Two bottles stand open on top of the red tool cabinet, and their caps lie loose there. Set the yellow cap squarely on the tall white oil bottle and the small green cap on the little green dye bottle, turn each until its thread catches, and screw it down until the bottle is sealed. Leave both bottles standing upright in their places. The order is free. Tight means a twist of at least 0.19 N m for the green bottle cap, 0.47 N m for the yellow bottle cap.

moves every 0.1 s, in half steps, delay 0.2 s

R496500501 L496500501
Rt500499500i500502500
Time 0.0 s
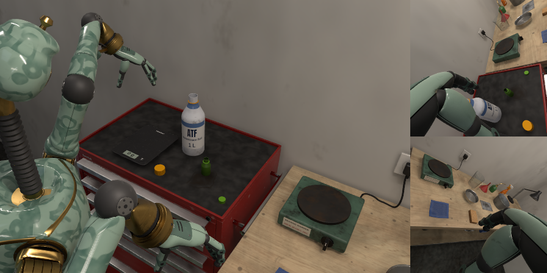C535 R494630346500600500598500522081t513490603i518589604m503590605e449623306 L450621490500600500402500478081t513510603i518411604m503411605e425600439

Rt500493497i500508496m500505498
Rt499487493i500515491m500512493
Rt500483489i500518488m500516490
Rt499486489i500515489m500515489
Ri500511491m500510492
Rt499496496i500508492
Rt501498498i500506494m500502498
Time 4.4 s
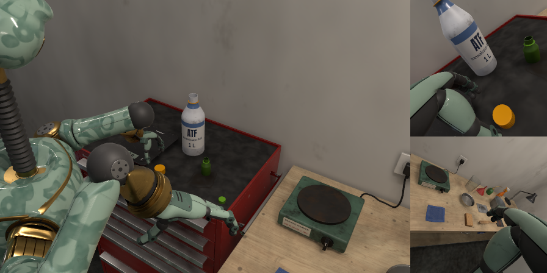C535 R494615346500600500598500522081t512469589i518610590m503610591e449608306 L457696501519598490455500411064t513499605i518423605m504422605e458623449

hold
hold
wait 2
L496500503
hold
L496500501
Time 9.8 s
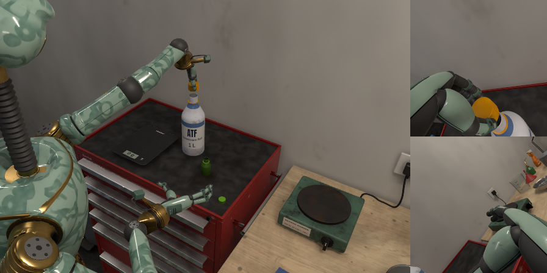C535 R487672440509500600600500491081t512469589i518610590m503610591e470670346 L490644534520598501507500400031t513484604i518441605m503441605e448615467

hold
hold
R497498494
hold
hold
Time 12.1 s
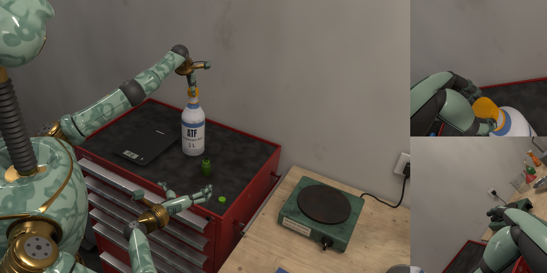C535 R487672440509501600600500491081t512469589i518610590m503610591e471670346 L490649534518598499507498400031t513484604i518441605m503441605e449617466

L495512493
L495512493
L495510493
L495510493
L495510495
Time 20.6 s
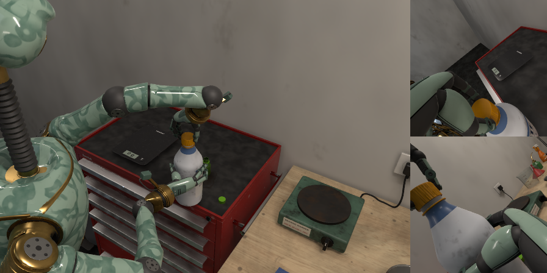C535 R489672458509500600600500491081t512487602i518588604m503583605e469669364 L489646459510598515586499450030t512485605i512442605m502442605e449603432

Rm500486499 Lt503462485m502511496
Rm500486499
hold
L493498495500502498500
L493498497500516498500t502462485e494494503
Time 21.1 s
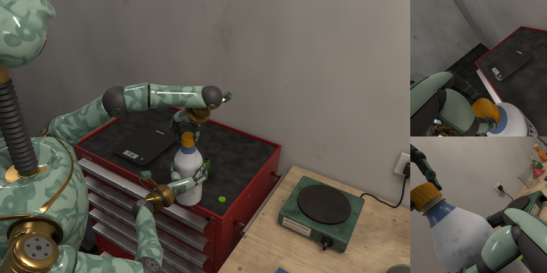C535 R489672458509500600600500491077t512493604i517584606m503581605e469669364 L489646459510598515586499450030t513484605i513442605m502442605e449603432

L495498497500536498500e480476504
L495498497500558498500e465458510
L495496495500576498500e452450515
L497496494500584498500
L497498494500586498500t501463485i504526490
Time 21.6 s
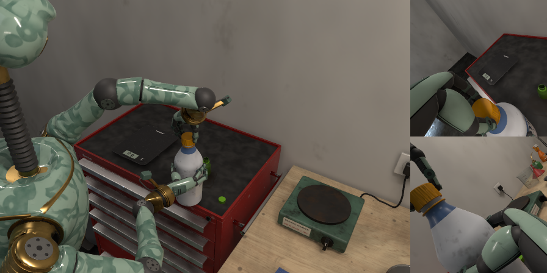C535 R489672458509500600600500491077t512493604i517584606m503581605e469669364 L489646459513598512571499430030t512484605i513442605m502442605e443597432

L499498494500588500500e448466528
L501498496498588500500
L501498496498586498500
L499498494498586498500
L497498494498586500500e461494576
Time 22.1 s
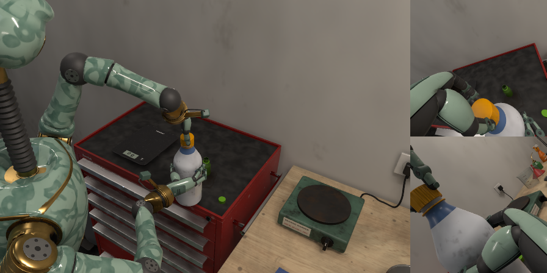C535 R489672458509499600600500491077t512493604i517584606m503581605e469669364 L489646459518598498498499400030t511484605i512442605m502442605e426585438

L497498494498586500500
L497498492498586500500
L497498492498586500500e481540611
L497498494500586500500e490558617
L497500496500586500500
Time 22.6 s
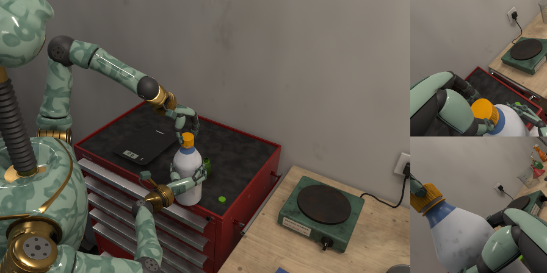C535 R489672458509500600600500491077t512493604i517584606m503581606e469669364 L489646458511598486426498433030t509484604i513442605m502441605e414584457

L497500496498584500500
L495500495498584502500
L495498493500586500500
L495498493502586500500
L493498495502580500500
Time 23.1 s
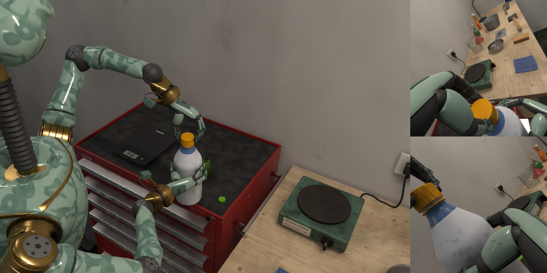C535 R489672459509500600600500491077t512493604i517584606m503581606e469669364 L489646457497598481400498507030t508484604i513442605m502441605e414601483

L493498493500574498500
Rt504536500i499478502 L495498493500560498500
L495498495500542500500
L495498495500534500500
L493498495502532500500
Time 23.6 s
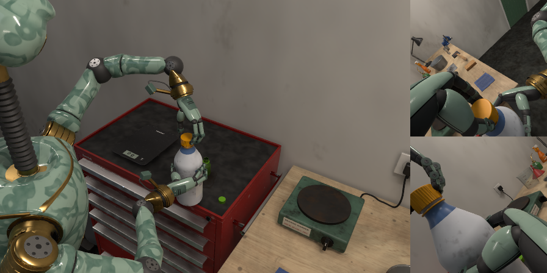C535 R489672458509500600600500491077t512493604i517584606m503581606e469669364 L488646457486598488429498570030t511484604i513442605m501442605e425610485

L493498495502532498500
L495498495500534500500
L495498495500534500500t497464485i504527489
L493498495500534500500
L493498495500534500500t493464485i502525490
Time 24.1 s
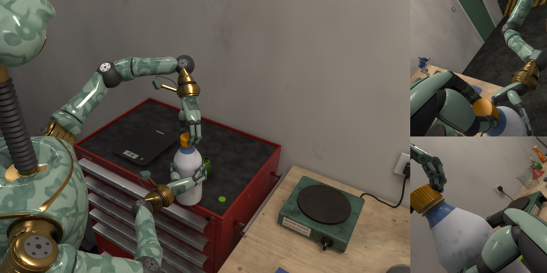C535 R489672458510499600600500490077t512493604i517584606m503581606e468669364 L488646457483598493453499588029t516483604i512442605m502443605e432611481

L493498493502532500500i497515494m502512495
L493498493502532500500i496510496m502513495
L493498495500532500500t498468487i497506498m502517493
Rt498537500 L493500495500522500500t498470487i498510496
L493500493502510500500t497473488m503520492
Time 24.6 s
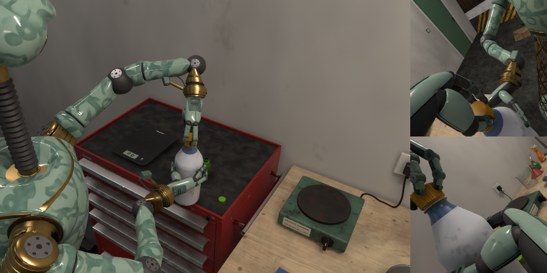C535 R489672458510500599599501490077t516492604i516584606m503580606e468669364 L488646457482598497479499598022t512479604i520451603m501439606e440613475

Rt495537500
hold
L491504494t498477491i499509497m504517494
Rt494537500i502477503 Lt498490497i499504499m502507498
L493502495t500501500i500499500m500499500
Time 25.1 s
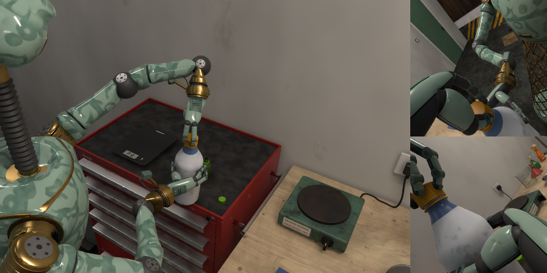C535 R490672458510500600599501490077t516492604i516584606m502580606e468669364 L488646458482598500492499600020t513477603i519450603m499438606e444614472

Lt499502500i500498500m499498500
R495496497499498496500t495537500 Lt499502500i500497500m499496500
Lt499502499i500496500m499496500
Lt498509500i500486501m501491500
Lt497518500i500475501m503486500
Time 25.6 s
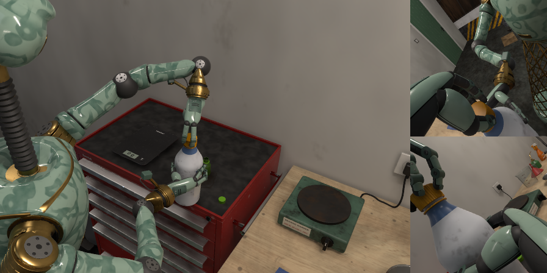C535 R489673458509500600600502491077t514492604i516584606m502580606e469669364 L487646458482598500492499600027t515481604i519447604m499436606e443614472

Lt496518500i499480501m503491500
Lt496514499i498491500m503496499
Rt505537500i500480502
Rt508537501m501486500 Lt500498500
Lt501494501m501500500
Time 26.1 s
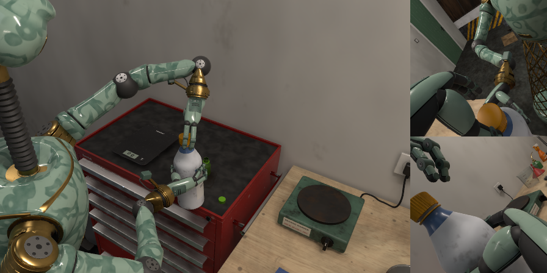C535 R489672458509500600600500491077t505493603i518583606m503581605e469669364 L488646458482598500492499600065t512501604i519424605m502424606e444614472

Rt509537501
hold
Rt509537500i498480502m500486499 L493500493502490500500t501498500
L495502493502478498500
L495502495501468494500
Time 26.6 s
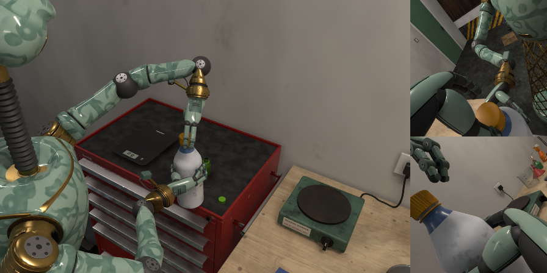C535 R489672458509500600600500491077t508492603i519583606m504581606e469669364 L488646458482598500492498600062t512498605i518424605m503424605e444614472

L495500495501458492500
L495500495503452491500
L497500494503452491500
L499500494503452491500e461498521
Rt506537500m500487499 L499500494505452493500
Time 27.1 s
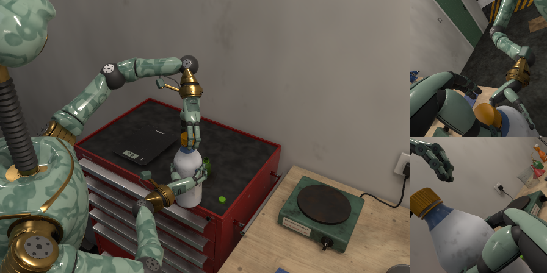C535 R489672458509500600600500491077t511492603i517583606m503580606e469669364 L488647457487599497460498592060t513497604i518425605m503424605e432611481

L499500494505452493500
L499500496505452493500
L497500496505456495500
L497500496506460497500
L498500498506468497500
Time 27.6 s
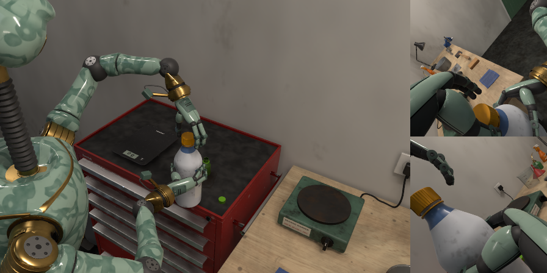C535 R489672458509500600600500491077t512492603i517583606m502580606e469669363 L489647457496600497424499565060t513497604i518425605m503424605e420608485

L498500498504478497500
L497500496502488498500
L497500496
hold
hold
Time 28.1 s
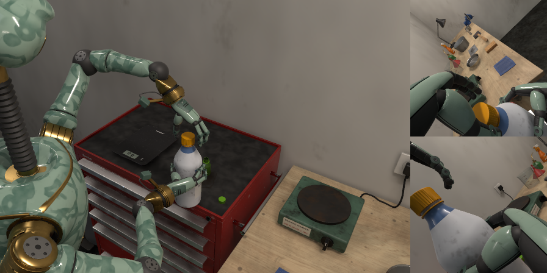C535 R489672458509500600600500491077t512492603i517583606m502580606e469669364 L489647457500600500410500543060t513497604i518425605m503424605e416603483

hold
hold
hold
L494498491
hold
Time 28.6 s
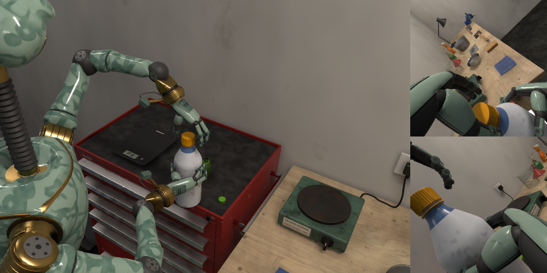C535 R489672458509500600600500491077t512492603i517583606m502580606e469669364 L489647458500600500410500543060t513497604i518425605m503424605e416603483

hold
hold
Rt503537500 L494500509e506514509
L491500518
L492500514
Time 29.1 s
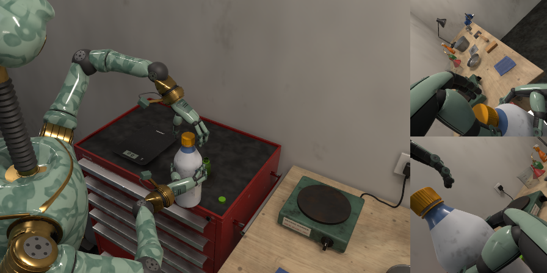C535 R489672458509500600600500491077t512492603i517583606m502580606e469669364 L489647457500600500410500543060t513497604i518425605m503424605e416603483

L496500503
hold
hold
hold
hold
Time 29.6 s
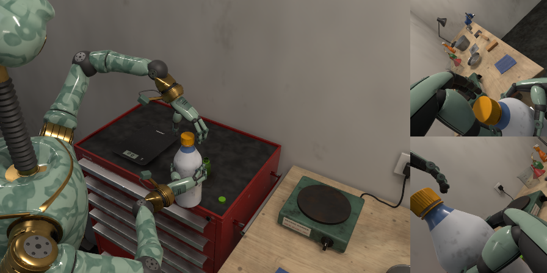C535 R489672459509500600600500491077t511492603i517583606m502580606e469669364 L489647460500600500410500543060t513497604i518425605m503424605e415605485

L493500497t500495500i500505500m500505500
L491502497
Lt500495500i500505500m500505500
Lt500495500i500505500m500505500
Lt500495500i500505500m500505500
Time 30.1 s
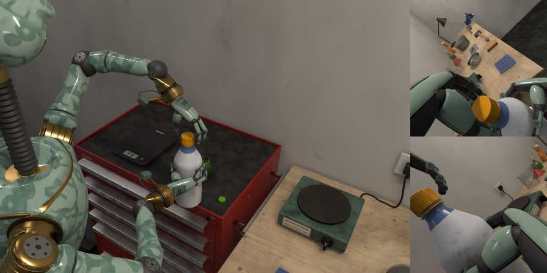C535 R489672458509500600600500491077t511492603i517583606m502580606e469669364 L488647460500600500410500543054t513494604i518428605m503427605e415605485

L497498494t500496500i500505500m500505500
Rt506537500i500481502 Lt500496500i500505500m500505500
Lt500496500i500505500m500505500
Lt500496500i500505500m500505500
Lt500496500i500505500m500505500
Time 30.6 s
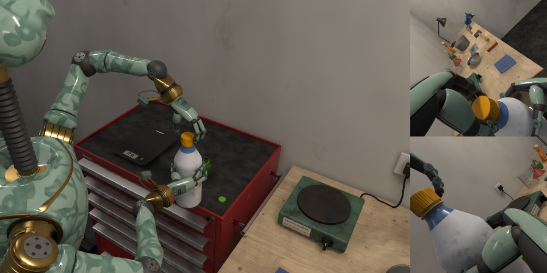C535 R489672458509500600600500491077t511492603i517583606m502580606e469669364 L488647460500600500410500543040t513488604i517435605m504435605e415605485

Lt500496500i500499500m500505500
Lt500493499i500505499m500502499
Lt501479495i500514497m500506498
Lt503469489i499522493m500510496
Lm500511496
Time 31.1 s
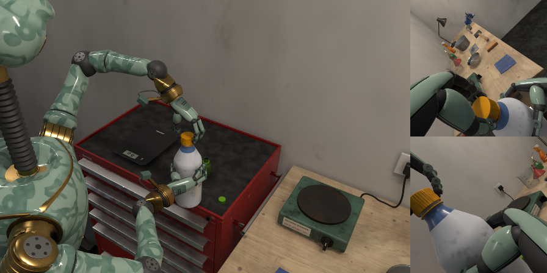C535 R489672458509500600600500491077t511492603i517583606m502580606e469669364 L488647460500600500410500543033t513484605i518438605m503439606e415605485

Lt503469489i499522493m501513496
Lt504466486i500525491m501514495
Lt504465485
L495500497500502502500i498525491
L495500497500512500500m501514495
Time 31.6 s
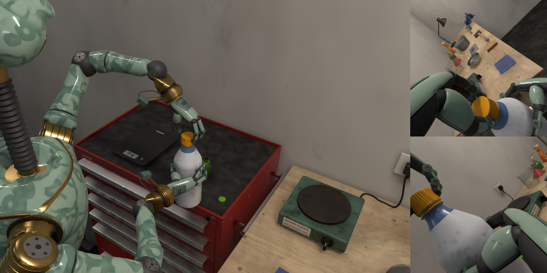C535 R489672458509500600600500491077t512492603i517583606m502580606e469669364 L488647460500600500410500543029t513482604i519440605m503440605e415605485

L495500495500522500500
L495500495500528500500
L497500496502530500500
L495500497502530500500
L495500495500530500500
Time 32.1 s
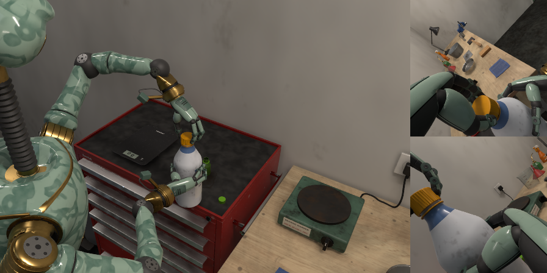C535 R489672458509500600600500491077t511492603i517583606m502580606e469669364 L488647460499600500416500555029t516481604i519440605m503440605e416607486

L495500495500530500500t496466485i498526490m501512496
L493500495500530500500
Ri499482502m501487500 L493500495500530500500t492466485
L495500495502528502500
L495500495502518502500t489466486
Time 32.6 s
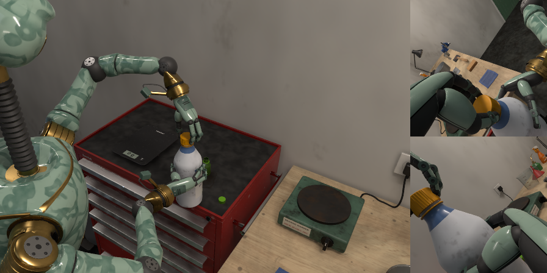C535 R489672458510500600600499490077t511492603i517583606m503580606e469669364 L488647460500600500434500575027t522481604i516440605m503442605e420610486

hold
Lt487466485i501527490
Rt508538500
L493500497500504500500t486466485
L493500497500510500500
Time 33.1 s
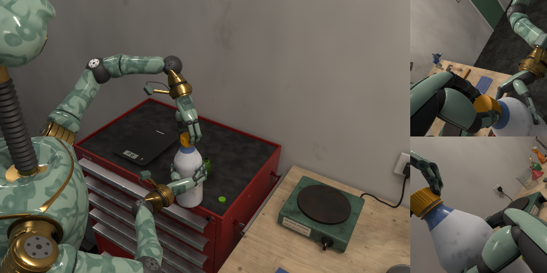C535 R489672458510500599599499490077t511492603i517583606m503580606e468669364 L488647460500600500443500582027t523480604i514440605m502442605e423610486

L495500495500516502500t485466485i505527490
L495500495500520502500
L495500495502520500500
hold
hold
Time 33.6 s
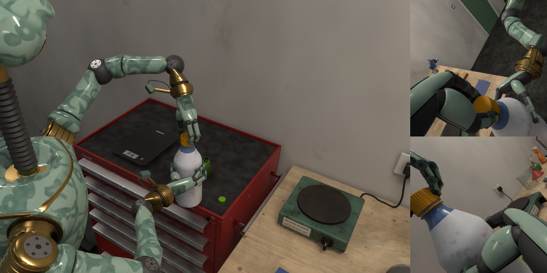C535 R489672458510500599599499490077t512492603i517583606m503580606e468669364 L488647460500600500451500587027t521480604i515440605m502442605e425611485

Lt487466485i500524491m503514495
hold
Rt504528502i499487502m501490500 Li498522491
Rt501510502i500496501m500497500 L495500495500492502500i496520492
Rt500499500i500501500m500501500 L497500494500478502500
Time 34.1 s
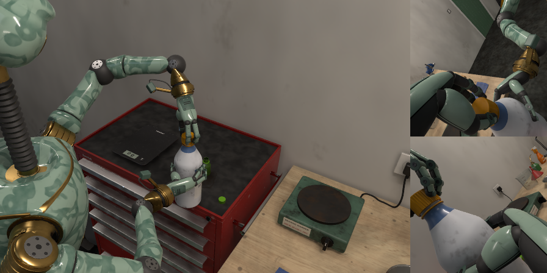C535 R489672458511500599599500489077t513492604i517583606m503580606e468669364 L488647460500600500454500589026t518480604i520443605m502440605e425611485

Rt500498500i500502500m500502500 L497500494500472500500
R495496495t500497499i501503499m500502500 L497498494500472498500t494467485i498519493m502517493
R495500483t500496499i500505498m500504500 L495496495500478498500t508474491i498513495m500520492
R494500467t500491496i501516492m500514496 L495496495500486500500t515482497i498505498m499518493
R493500450t499488493i501517491m501516493 L497496494500492500500t519479496i498505498m498518493
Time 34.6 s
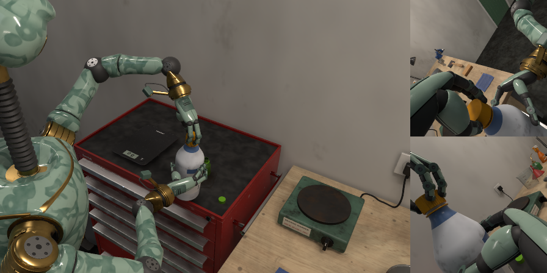C535 R489672458510500600600500490080t513490603i516584606m503582606e469669364 L488648460499600500439499579022t494477601i519449604m505436607e421609486

R493498440i501514492m501514493e505506450 L498494498502496500500t520480496i499504498m498517494
R498496443t497496496i501509494 L491490518502492500500t518478495m499516495
R501494457502498502500t500498499i501506496 L483486542500484500500t514476494i499508497e486514513
R501494484t501500499m500501499 L473482566500468500500m500514495
R503494508 L470474583500452500500
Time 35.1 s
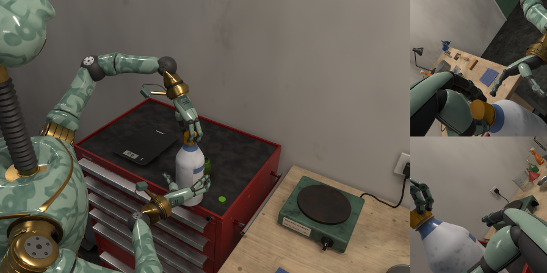C535 R488672447509500600600500491081t512478597i517598600m503600599e470669352 L488647461499600500431499572027t503481603i519447604m504437606e419609486

R502496510i500503497 L472474582502442500500t505471490i498513496m500514495
Ri500503497 L474478574502440502500t505468488i498516494m501516494
R499498494t500499500i500503497 L481482564502440502500t506465485i498518493m501517493
R499498492500500500500 L487484561502440500500e489508504
L490488561502440500500e499518508
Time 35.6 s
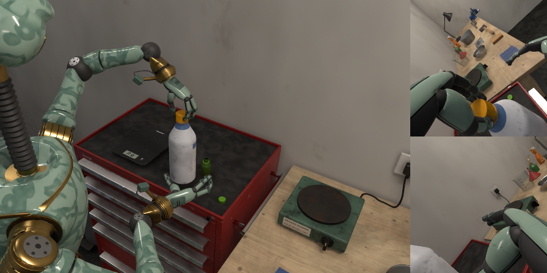C535 R489671446508500600600501492081t512478596i517600599m503602598e471669351 L482642483499600499406500534027t510481604i519445605m503438606e408611490

L495492564500440500500t507466486i497518493m501518493
L502498567500440500500
R498500498 L504502568502442500500
L511506571502442502500
L517510574502442502500
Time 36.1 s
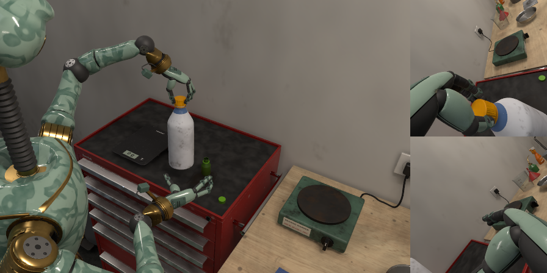C535 R489671445508500600600501492081t513477596i517600599m503602598e471669350 L481641502499600498402499478027t512481604i519445605m503439606e406613491

L522516577502444500500
L525522581504450499500
L523526573504470499500
L519532560502490500500
L508534531502498498500
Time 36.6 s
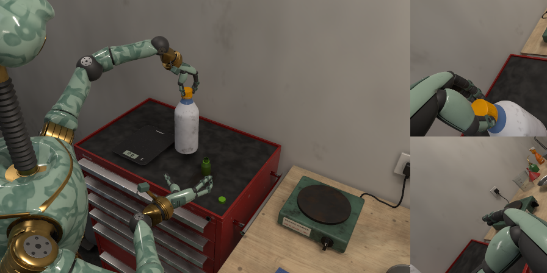C535 R489671445508500600600501492081t513477596i517601599m503602598e471669350 L487645524499600498427498432027t513481604i518444605m503439605e419610487

L497532505
L490522492
L490512490
L492508487
L496506489
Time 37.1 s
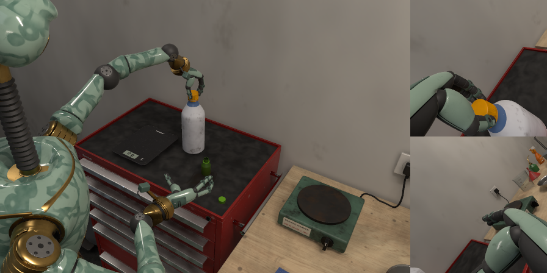C535 R490671446508500600600501492081t513477596i517601599m503602598e471669350 L491654534500600499430499429027t514481604i518445605m503439605e426616487

hold
hold
hold
hold
hold
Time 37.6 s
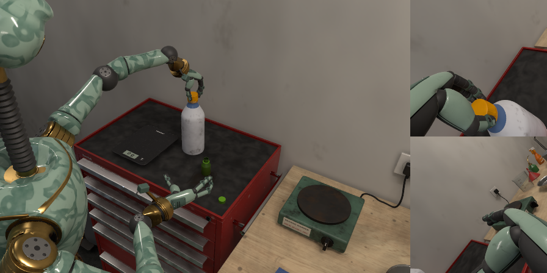C535 R489671445508500600600501492081t513477596i517601599m503602598e471669351 L491655533500600500430500429027t514481604i518445605m503439605e427616487

hold
hold
R497498496
hold
hold
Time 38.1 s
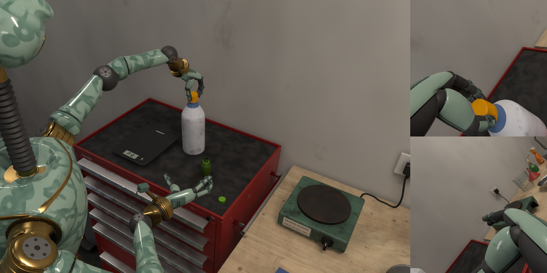C535 R489671445508500600600501492081t513477596i517601599m503602598e471669351 L491655533500600500430500429027t514481604i518445605m503439605e427616487

L491508497t502473490i499514495m501513495
L490508502t500490498i499505499m501504499
L491508506t500501500i500499500m500499500
L493504505t500502500i500498500m500498500
L492496503t500503500i500497500m500497500
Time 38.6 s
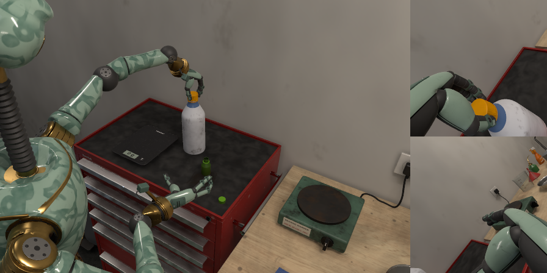C535 R489671445508500600600501492081t513477596i517601599m503602598e471669351 L490655534500600500430500429027t514481604i519444605m503439605e427617487

L494482501t500503500i500496500m500496500
L493468497t500512500i499487500m500489500
L492458489t499518499i499477499m500482500e556516470
L486458478t499516500i499481500m501486500e522494486
L483462471t499509500i500490500m501493500e469470508
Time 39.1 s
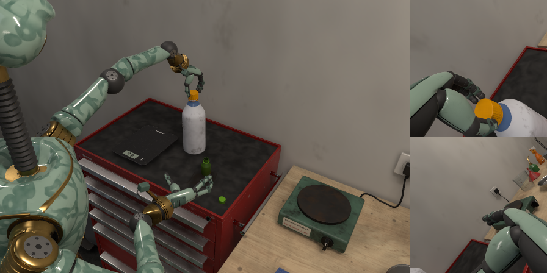C535 R489671446508500600600501492081t513477596i517601599m503602598e471669351 L490652537500600499430499429041t514488605i519437605m503432605e432618484

L473466472t500502500i500499500
L470466471
L465464464
L464464458
R499500496 L471472463
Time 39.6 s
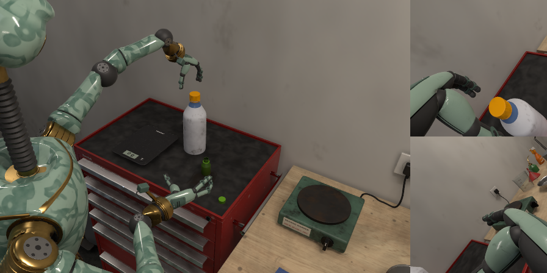C535 R489671445508500600600501492081t513477596i517601599m503602598e471669351 L486641533500600499430500429070t513502605i518419605m504419606e426611485

L481482471
L489492484
hold
hold
hold
